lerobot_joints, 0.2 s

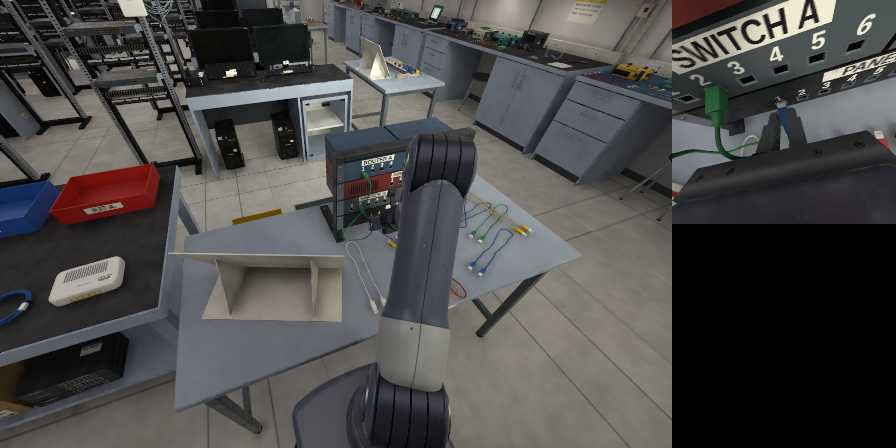R joints 32 51 90 95 21 -119, 603 -240 92, 71 -1 -71, 0 -100 1, 13. Torso joints 525. Base. Head -20 45. Camera 17 125 753, 66 -24 -71, -34 -94 0
{"j1.pos": 31.7, "j2.pos": 51.2, "j3.pos": 90.0, "j4.pos": 94.7, "j5.pos": 21.2, "j6.pos": -119.0, "grip.pos": 12, "t1.pos": 524.8, "forward.pos": 0.0, "left.pos": 0.0, "turn_left.pos": 0.0, "pan.pos": -20.1, "tilt.pos": 45.0}

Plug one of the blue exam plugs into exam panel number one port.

{"j1.pos": 31.3, "j2.pos": 51.8, "j3.pos": 88.8, "j4.pos": 94.2, "j5.pos": 21.1, "j6.pos": -118.1, "grip.pos": 0, "t1.pos": 524.8, "forward.pos": 0.0, "left.pos": -0.1, "turn_left.pos": 0.0, "pan.pos": -20.1, "tilt.pos": 45.0}
